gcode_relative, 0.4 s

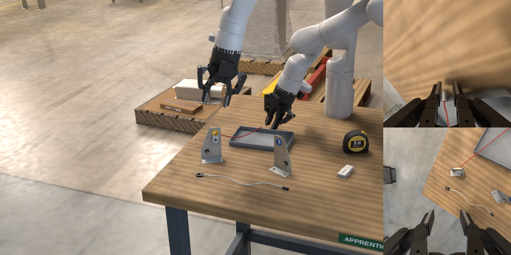R 623 -236 242, 23 -11 -97, -87 42 -26, 50. L 325 -366 34, 17 -33 -93, -8 94 -34, 22. Camera 1287 837 758, -43 -79 -43, -86 50 -7

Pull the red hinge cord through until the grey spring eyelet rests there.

T2 G91 G1 X-0.4 Y2.4 Z13.7
